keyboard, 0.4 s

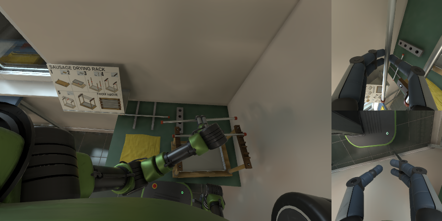R 230 1075 -40, 1 100 7, 20 -7 98, 16, tips 0 -18 145, 12 16 146, -12 16 146. L 171 672 331, -1 54 84, 5 84 -54, 6, tips 0 12 144, 12 -11 146, -12 -10 147. Base. Camera 1825, 0 86 51, 100 0 0

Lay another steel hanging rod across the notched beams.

R> x1 L> d40 f15 s77 i8 j2 x6
